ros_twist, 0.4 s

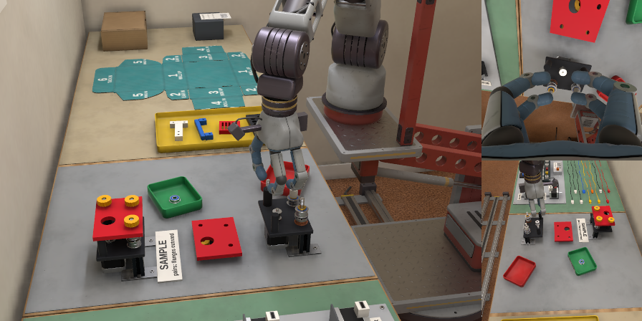R 634 513 938, 0 -1 -100, 21 -98 1, 28, tips 18 -22 131, 18 22 131, -18 22 131, -18 -22 131. Camera 839 1392 1502, -14 -86 -50, -99 16 0

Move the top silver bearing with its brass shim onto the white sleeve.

twist: {linear: {x: -0.088, y: 0.014, z: -0.004}, angular: {x: 0.00, y: 0.01, z: 0.09}}
gripper: {position: 0.028}
thumb: {thumb_x: 0.000, thumb_y: 0.000, thumb_z: 0.000}
index: {index_x: 0.000, index_y: 0.000, index_z: 0.000}
middle: {middle_x: 0.000, middle_y: 0.000, middle_z: 0.000}
ring: {ring_x: 0.000, ring_y: 0.000, ring_z: 0.000}
